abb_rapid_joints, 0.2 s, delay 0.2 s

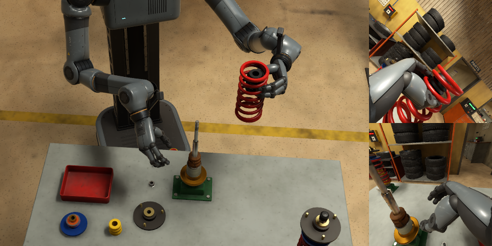R joints 19 13 -27 105 0 -66 78, 640 -52 216, 30 56 -78, 89 -45 2, 57, tips 17 10 124, 27 83 125, 6 84 125, -13 40 67. L joints 35 33 6 101 74 -47 61, 703 198 534, 24 -97 0, -97 -24 -10, 37, tips 20 -11 124, 25 -66 124, 6 -62 125, -14 -43 56. Torso joints 660. Base. Camera 1735 -347 1725, -61 20 -77, 27 96 3
T_ROB_R: MoveAbsJ [18.8,13.0,-27.4,105.0,-0.1,-65.6,78.2], vmax, fine, tool0;
T_ROB_R: g_MoveTo 56.7;
T_ROB_R: Set_thumb [17.0,10.2,123.8];
T_ROB_R: Set_index [26.9,83.2,124.7];
T_ROB_R: Set_middle [5.6,83.6,124.8];
T_ROB_R: Set_ring [-13.1,39.9,66.8];
T_ROB_L: MoveAbsJ [34.8,32.6,6.0,100.6,73.8,-47.1,60.8], vmax, fine, tool0;
T_ROB_L: g_MoveTo 36.9;
T_ROB_L: Set_thumb [20.0,-11.0,123.8];
T_ROB_L: Set_index [25.3,-66.3,124.1];
T_ROB_L: Set_middle [5.6,-62.4,124.8];
T_ROB_L: Set_ring [-13.6,-43.0,56.2];
Set_torso [660.4];
Set_base [0.0,0.0,0.0];

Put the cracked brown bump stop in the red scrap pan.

T_ROB_R: MoveAbsJ [21.4,13.4,-34.8,105.7,-5.3,-66.6,93.4], vmax, fine, tool0;
T_ROB_R: g_MoveTo 56.6;
T_ROB_R: Set_thumb [17.3,10.2,123.8];
T_ROB_R: Set_index [26.8,83.0,124.7];
T_ROB_R: Set_middle [5.6,83.1,124.8];
T_ROB_R: Set_ring [-13.2,39.8,66.8];
T_ROB_L: MoveAbsJ [34.9,32.7,5.9,101.0,73.5,-47.2,61.5], vmax, fine, tool0;
T_ROB_L: g_MoveTo 22.0;
T_ROB_L: Set_thumb [21.7,-49.5,115.7];
T_ROB_L: Set_index [25.3,-55.6,121.1];
T_ROB_L: Set_middle [5.6,-34.2,107.5];
T_ROB_L: Set_ring [-13.5,-42.9,57.0];
